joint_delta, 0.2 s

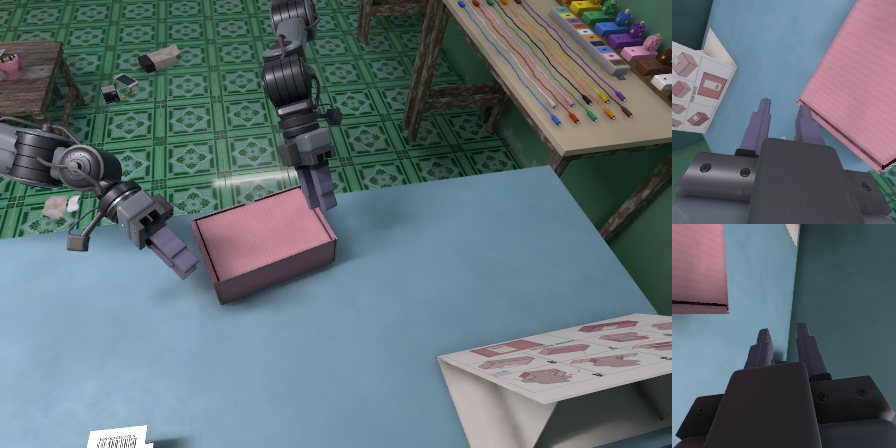R joints 38 50 -81 105 21 -33 -31, 577 -160 162, 87 29 -40, 38 13 91, 30. L joints 15 10 -32 101 4 -73 -53, 581 89 167, 63 -7 -77, -77 -14 -62, 32. Torso joints 497. Base. Camera 985 -196 748, -48 38 -79, 56 82 6

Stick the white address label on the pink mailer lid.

R490495503483538499489500 B500500500
